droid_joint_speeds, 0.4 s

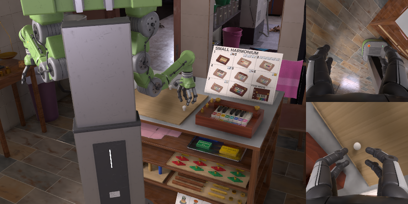R joints 51 -19 36 90 130 135 55, 287 -455 844, 0 0 -100, 92 39 0, 41, tips 18 -29 146, 18 29 146, -18 29 147, -18 -29 147. L joints 25 -34 89 63 74 -164 139, 398 349 1011, 0 0 -100, 0 -100 0, 126, tips 18 74 147, 18 -74 147, -18 -74 147, -18 74 147. Torso joints 769. Base. Camera -1388 -15 1715, 88 -13 -45, -16 -99 -4

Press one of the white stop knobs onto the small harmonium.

[0.00, 0.02, -0.03, -0.01, 0.02, -0.03, 0.02, 0.68, 0.000, 0.005, 0.000, 0.000, -0.006, 0.000, 0.000, -0.007, 0.000, 0.000, 0.007, 0.000, 0.00, 0.00, 0.00, 0.00, 0.00, 0.00, 0.00, 0.00, 0.000, 0.000, 0.000, 0.000, 0.000, 0.000, 0.000, 0.000, 0.000, 0.000, 0.000, 0.000, 0.000, 0.000, 0.000, 0.000]
